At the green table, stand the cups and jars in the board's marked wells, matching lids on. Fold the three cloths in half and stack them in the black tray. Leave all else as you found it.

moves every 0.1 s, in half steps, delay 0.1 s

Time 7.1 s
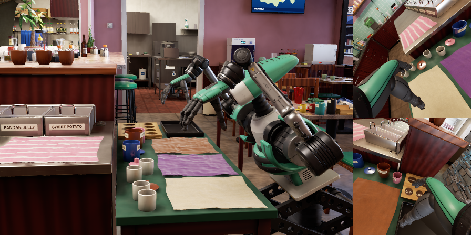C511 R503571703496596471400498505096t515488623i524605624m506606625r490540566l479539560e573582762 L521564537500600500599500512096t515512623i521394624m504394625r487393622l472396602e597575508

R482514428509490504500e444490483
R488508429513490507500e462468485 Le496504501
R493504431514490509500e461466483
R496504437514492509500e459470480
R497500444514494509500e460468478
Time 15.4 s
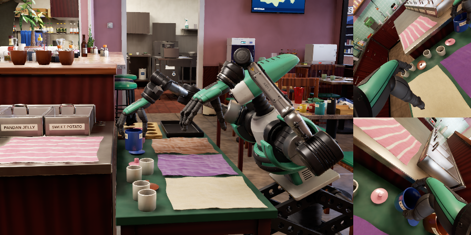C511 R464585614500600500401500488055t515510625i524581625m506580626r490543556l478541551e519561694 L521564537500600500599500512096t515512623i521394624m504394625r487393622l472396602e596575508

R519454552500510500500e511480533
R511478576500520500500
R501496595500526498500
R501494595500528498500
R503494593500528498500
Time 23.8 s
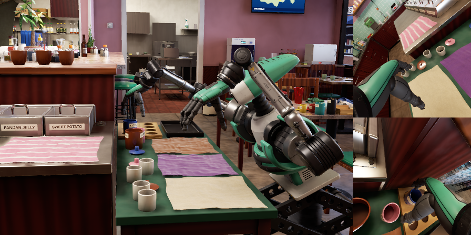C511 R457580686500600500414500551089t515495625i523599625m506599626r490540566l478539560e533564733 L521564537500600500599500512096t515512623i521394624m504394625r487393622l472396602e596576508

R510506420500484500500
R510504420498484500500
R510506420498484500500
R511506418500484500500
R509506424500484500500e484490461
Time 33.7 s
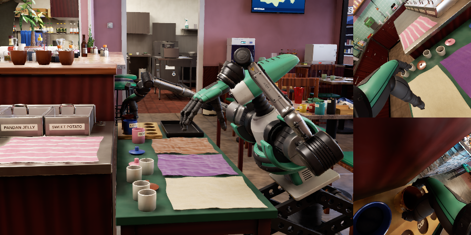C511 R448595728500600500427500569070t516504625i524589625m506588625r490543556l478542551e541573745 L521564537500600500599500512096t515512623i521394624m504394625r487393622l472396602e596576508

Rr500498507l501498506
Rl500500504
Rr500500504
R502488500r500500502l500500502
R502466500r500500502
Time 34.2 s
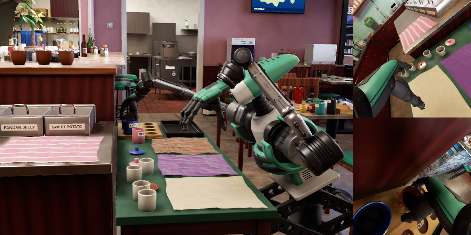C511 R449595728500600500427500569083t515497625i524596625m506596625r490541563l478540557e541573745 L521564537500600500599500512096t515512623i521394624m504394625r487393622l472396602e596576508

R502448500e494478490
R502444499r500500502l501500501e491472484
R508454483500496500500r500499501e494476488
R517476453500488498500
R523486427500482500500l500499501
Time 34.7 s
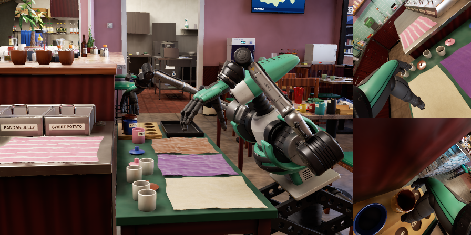C511 R450584727500600500427500568083t515497625i524596625m506596625r490541566l479540559e540569743 L521564537500600500599500512096t515512623i521394624m504394625r487393622l472396602e596576508

R529492418500480500500
R529494418500480500500
R529494418500480500500
R527500420500480500500e497490493
R524504421500480500500
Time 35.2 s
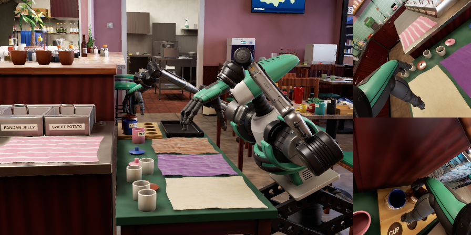C511 R456582708500600500417500555083t515497625i524596625m506596625r490540566l478539559e540568742 L521564537500600500599500512096t515512623i521394624m504394625r487393622l472396602e596576508

R520508421498478500500
R519512418498478500500
R518514420498478500500
R520512421500478500500
R516508438500484500500
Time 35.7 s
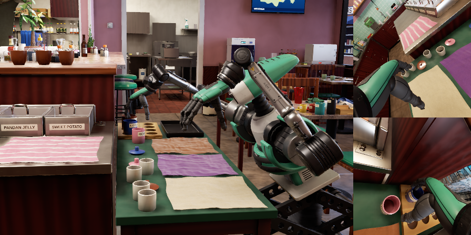C511 R461585687499600500408500539083t516497625i524596625m506596625r490540566l478539559e537567739 L521564537500600500599500512096t515512623i521394624m504394625r487393622l472396602e596576508

R510504467
R504500493498498500500
hold
hold
R498512500t499502500i500496500m500497500e503498503
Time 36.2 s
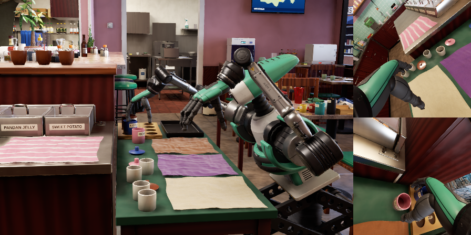C511 R463586679500600500405500532083t516497625i524596625m506596625r490540566l478539559e535567737 L521564537500600500599500512096t515512623i521394624m504394625r487393622l472396602e596576508

R499524498t499504500i500495500m500495500
R499532498
R500532500t500504500
R500530500t500504501i500496501m500498500
R500526500t500501500i500499500m500499500
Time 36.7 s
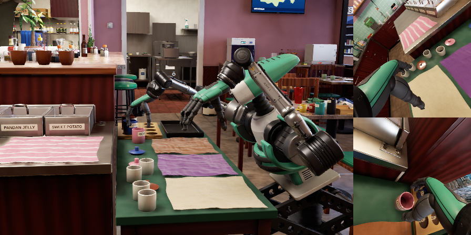C511 R463591679500600500405500532074t515502625i524591625m506591625r490540566l478539559e535569738 L521564537500600500599500512096t515512623i521394624m504394625r487393622l472396602e597575508

R500524500t500503500i500498500m500498500
R502526500t500509500i500496500m500495500r500501498l500500498
R502526500t501516499i499492500m500492499r500500497l501500497
R500524500t500497500i500502500m500502500r500500501l500500501
R500514500t500492499i500505500r500500502
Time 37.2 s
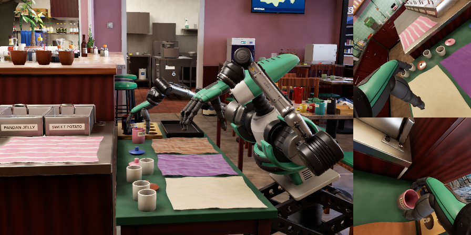C511 R463598679500600500405500532059t515511625i524585626m506586625r490540564l479539558e536572739 L521564537500600500599500512096t515512623i521394624m504394625r487393622l472396602e597575508

Rt500488500l500500502
hold
Rt500498500
hold
R500500500t500504500i500496500m500495500
hold
Rt500504500i500496500m500495500
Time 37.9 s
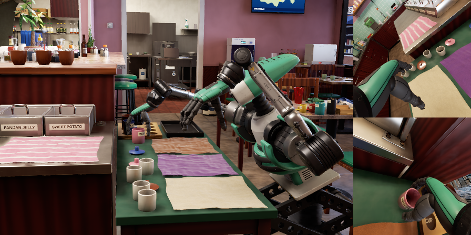C511 R463600679500600500405500532072t515503625i524590626m506590625r490540566l479539560e536572740 L521564537500600500599500512096t515512623i521394624m504394625r487393622l472396602e597575508

Rt500503500i500496500m500495500
Rt500503500i500496500m500495500
Rt500504500i500496500m500495500
Ri500496500m500495500
Rt500504500i500495500m500495500
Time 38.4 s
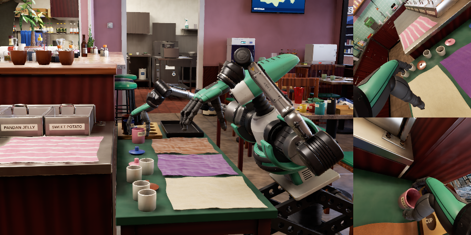C511 R463600679500600500405500532059t515508625i524583626m506582626r490540566l479539560e536572740 L521564537500600500599500512096t515512623i521394624m504394625r487393622l472396602e597575508

Rt500504500i500495500m500495500
Rt500504500i500495500m500495500
Rt500499500i500495500m500499500
Rt500504499i500498499m500498499
Rt500514499i499495499m500494498r500500498l500500498
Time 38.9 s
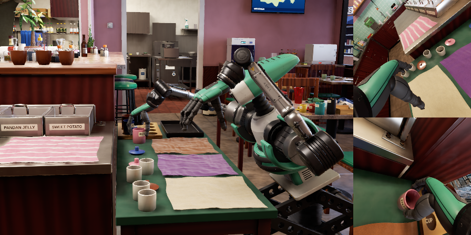C511 R463600679500600500405500532052t515510625i524577626m506577626r490540566l479539560e536572740 L521564537500600500599500512096t515512623i521394624m504394625r487393622l472396602e597575508

Rt501523497i499492499m500491498r500500497l501500497
Rt501523497i499490499m500490498
Rt501523496i499488498m500488497r500500497l501501497
Ri499487498m500487497r500500497
Rl500500498
Ri499488498r500500497l500500498
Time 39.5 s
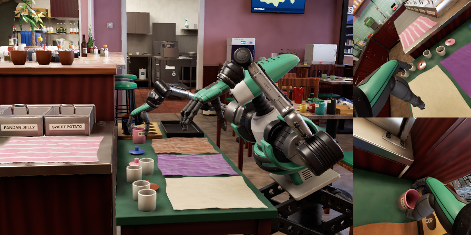C511 R463600679500600500405500532048t515513624i524576625m506576625r490540561l479540555e536572740 L521564537500600500599500512096t515512623i521394624m504394625r487393622l472396602e597575508

R502496500
R504480501r500501497l500501498
R508464502
R510454500
R513456505t502523496r499501498l500501498e504480501
R519466525500498500500e519488515
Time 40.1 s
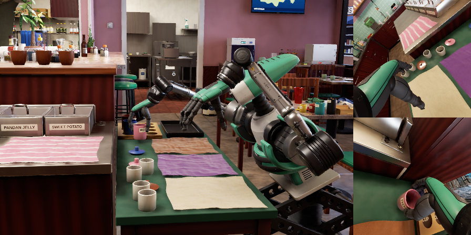C511 R464595679500600499405500532048t515513624i524576625m506576626r490541558l479540553e536571739 L521564537500600500599500512096t515512623i521394624m504394625r487393622l472396602e597575508

R526478547500496500500e537500535
R531486561500494500500
R533486563500494500500r500502499
R533486563
R531486563500496498500
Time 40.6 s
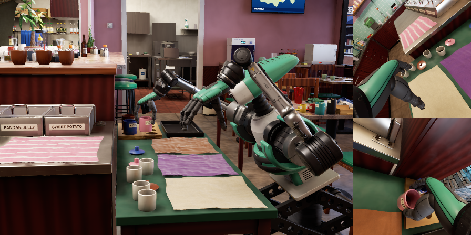C511 R470589690499600499404500529048t516513624i524576625m506576626r490542556l478541551e544571747 L521564537500600500599500512096t515512623i521394624m504394625r487393622l472396602e596576508

R517490570502494499500
R502496579502492500500
R493500585500494500500
R493500585500494500500
R493498583500494500500
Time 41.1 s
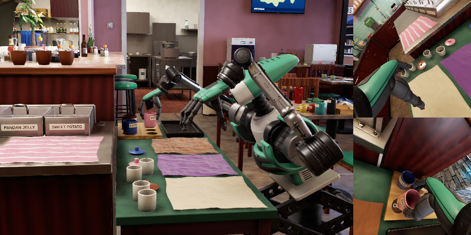C511 R474588708500600500403500524048t516513624i524576625m506576626r490543556l478541551e555576755 L521564537500600500599500512096t515512623i521394624m504394625r487393622l472396602e596576508

R495498583500494500500
R495498585500494502500
R495498585501492502500
R493498583502492500500
R489498582500494500500
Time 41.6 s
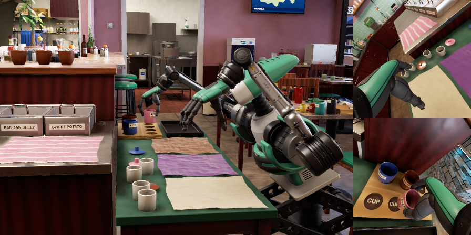C511 R472588730500600500402500518048t516513624i524576625m506576626r490543556l478541551e564580759 L521564537500600500599500512096t515512623i521394624m504394625r487393622l472396602e596576508

R474500576
R457502570
R444504565e468486487
R441504560e466484486
R442504536e461482483
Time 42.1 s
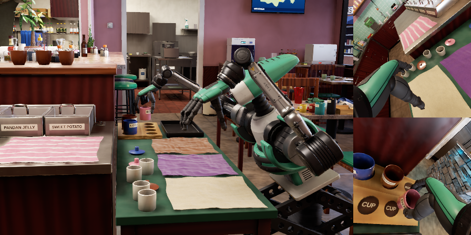C511 R464588749501600499401501515048t516513624i524576625m506576626r490543556l478541551e562580759 L521564537500600500599500512096t515512623i521394624m504394625r487393622l472396602e596575508

R442506511e455486479
R438506494e452486475
R440506492e451486472
R461506493501500502500
R482508498
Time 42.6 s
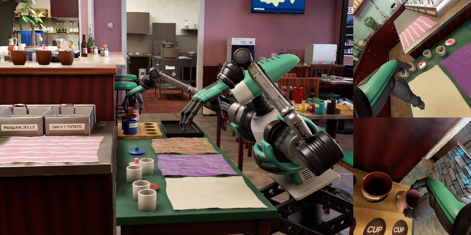C511 R449590753501600499401501515048t516513624i524576625m506576626r490543556l478541551e550575752 L521564537500600500599500512096t515512623i521394624m504394625r487393622l472396602e596576508

R494508501
R494510499
hold
hold
hold
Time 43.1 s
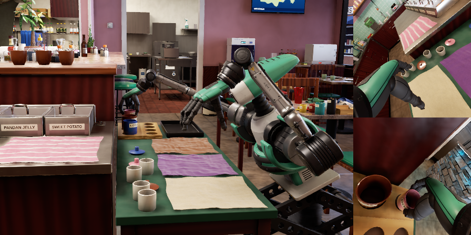C511 R446592752500600500401500515048t516513624i524576625m506576626r490543556l478541551e548576751 L521564537500600500599500512096t515512623i521394624m504394625r487393622l472396602e596576508

hold
hold
R500502500
R498506500
R498508500
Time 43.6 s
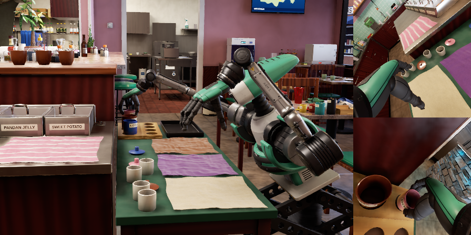C511 R446593752500600500401500515048t516513624i524576625m506576626r490543556l478541551e548576751 L521564537500600500599500512096t515512623i521394624m504394625r487393622l472396602e596576508

R498508500
R500510500
R500510500
R500510500
R500508498
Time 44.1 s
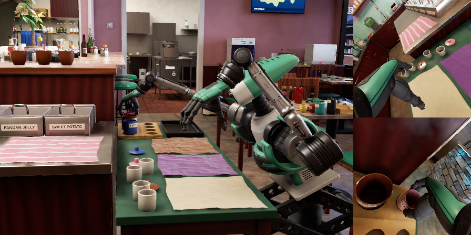C511 R445595752500600500401500515048t516513624i524576625m506576626r490543556l478541551e549577752 L521564537500600500599500512096t515512623i521394624m504394625r487393622l472396602e596576508

R502510499
R502508500
hold
R500502500
hold
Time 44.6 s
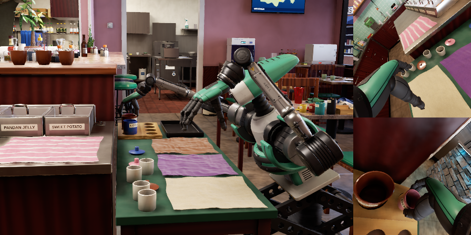C511 R445598752500600500401500515048t516513624i524576625m506576626r490543556l478541551e549578752 L521564537500600500599500512096t515512623i521394624m504394625r487393622l472396602e596576508

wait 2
Rt501512499i499494499m500494498
Rt499500500i500499500m500499500
R502500500t500499500i500501500m500501500
Rt500499500i500502500m500502500
Rt500499500i500503500m500502500
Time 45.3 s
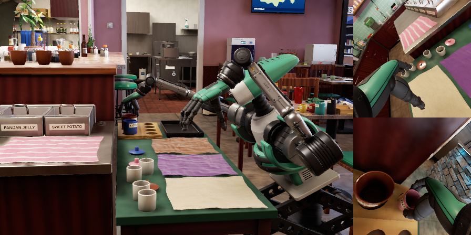C511 R445598752500600500401500515052t516510625i524577626m506577626r490543556l478541551e549578752 L521564537500600500599500512096t515512623i521394624m504394625r487393622l472396602e596576508

Rt500498500i500503500m500503500
Rt500493500i500509500m500510500r500498504l500500502
Rt500494500i500509500l500499503
Rt500497500r500498507l501498506
Rr500500504l500499504
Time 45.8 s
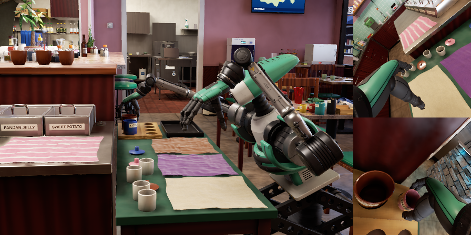C511 R445598752500600500401500515067t516505625i524587626m506587626r490541559l478541553e549578752 L521564537500600500599500512096t515512623i521394624m504394625r487393622l472396602e596576508

Rr500500504
Rr500500502l500500502
Rr500500502
Ri499500500r500500502
Rl501500502
Rr500499501
R500498500r500499501
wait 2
R502488500
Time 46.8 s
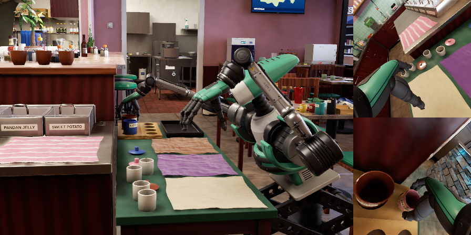C511 R445598752500600500401500515068t515505625i523588626m506588626r490540566l479540559e549578752 L521564537500600500599500512096t515512623i521394624m504394625r487393622l472396602e596576508

R502476500
R500468500
R500468498
R500468498
R502470500
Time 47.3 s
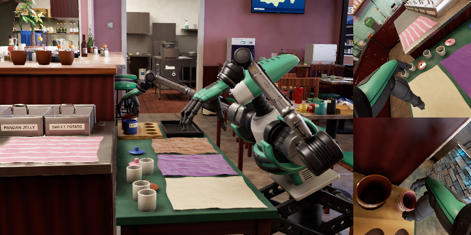C511 R445593752500600500401500515068t515505625i523588626m506588626r490540566l479540559e548576751 L521564537500600500599500512096t515512623i521394624m504394625r487393622l472396602e596576508

R502480500
hold
hold
hold
hold
R517488479t500502500i500498500m500497500
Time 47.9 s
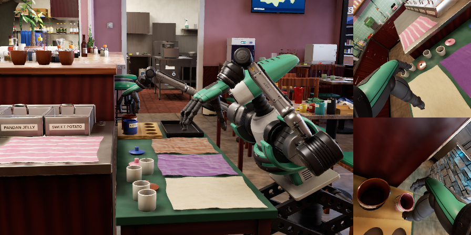C511 R445589752500600500401500515068t515505625i523588626m506588626r490540566l479540559e547575750 L521564537500600500599500512096t515512623i521394624m504394625r487393622l472396602e596576508

R537476457t500508500i500492500m500492500
R548468443t500511500i500489500m500488500
R544470442t499511500i500489500m500488500e524496512
R534480434499498498500t499510500m500494500e513494505
R524492423499496498500t500503500i500495500m500495500e504494501
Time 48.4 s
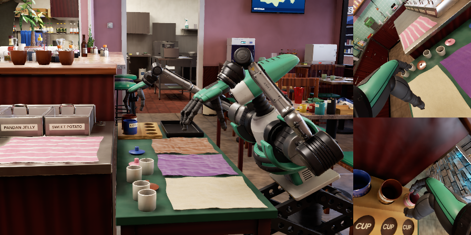C511 R454583741499600500401499515045t515516625i523577626m506575626r490540566l479540559e552575753 L521564537500600500599500512096t515512623i521394624m504394625r487393622l472396602e596575508

R519502418t500503500i500496500e497498497
R517500416500496500500i500498499m500497499e495496497
R517500416t501509498i500495499m500495498r500500499l500500499e491496494
R517498418498496500500t500502500i500499500m500499500r499500500l500499500e488492491
R517502418m500501501r500500501
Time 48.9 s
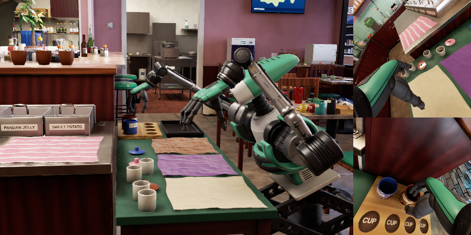C511 R459583720499600500401499512032t515523624i523571625m506570624r490540566l479540559e551574753 L521564537500600500599500512096t515512623i521394624m504394625r487393622l472396602e596575508

R517502418r500500501
R517500418500496500500m500501500
R517500418
R512504414500494498500e476486478
R508510412e469484472
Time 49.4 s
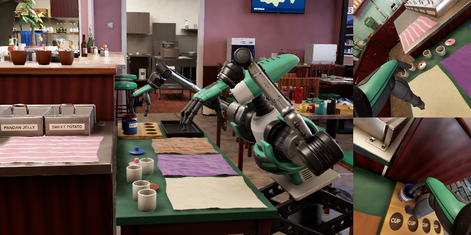C511 R463583699499600500400499510035t515522625i523571625m506572625r490540566l479539560e547572749 L521564537500600500599500512096t515512623i521394624m504394625r487393622l472396602e596575508

R505512409498494500500e468486470
R503512408498494500500e463490465
R504512411500494500500e463490463
R504514411500494500500e464488459
R505512409500494500500e463486455
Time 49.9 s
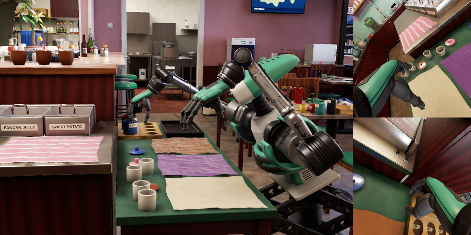C511 R464587676500600500400500505035t515522625i523571625m506572625r490540566l479539560e538569741 L521564537500600500599500512096t515512623i521394624m504394625r487393622l472396602e596576508

R505512409500494500500e464490453
R505510409498494500500e467486449
R504512411498494500500
R502510410500494500500
R504512413500494500500
